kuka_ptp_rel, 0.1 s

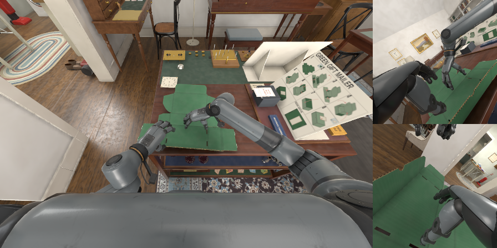R joints 25 39 -43 106 66 -63 -36, 487 -55 856, -1 1 -100, 14 99 1, 93, tips 17 -8 123, 29 102 124, 6 102 124, -18 102 121. L joints -26 55 -43 143 -37 -31 61, 359 79 976, 43 -25 -87, -77 40 -50, 62, tips 17 -7 124, 27 -86 125, 6 -86 125, -16 -86 121. Torso joints 723. Base. Head 0 58. Camera 117 -3 1469, 53 0 -85, 0 -100 0

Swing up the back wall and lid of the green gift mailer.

R: PTP_REL {A1 -1.62, A2 1.01, A3 0.74, A4 1.81, A5 -1.15, A6 0.62, A7 2.10}
L: PTP_REL {A1 8.87, A2 5.15, A3 -5.16, A4 0.40, A5 2.32, A6 -3.88, A7 5.50}
L: GRIP(62.5)
